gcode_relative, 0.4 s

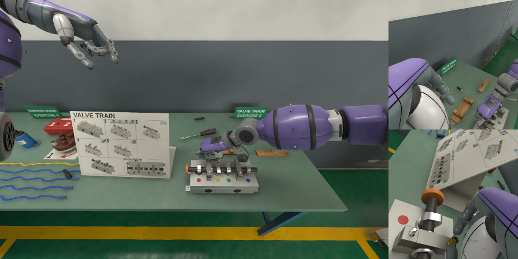R 433 -58 110, 2 4 -100, 32 95 4, 9, tips 18 30 106, 18 64 108, 7 44 74, -10 40 66. L 461 224 489, -40 -49 -77, -77 64 0, 25, tips 15 -19 125, 15 -75 125, 6 -43 74, -10 -40 66. Base. Head 0 42. Camera 116 0 576, 74 0 -67, 0 -100 0

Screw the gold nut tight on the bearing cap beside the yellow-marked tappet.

T1 G91 G1 X-0.5 Y0.7 Z0.1 A0.2 B0.3 C25.9 S9.6
T2 G91 G1 X0.0 Y0.0 Z0.0 A0.0 B0.0 C0.0 S24.9
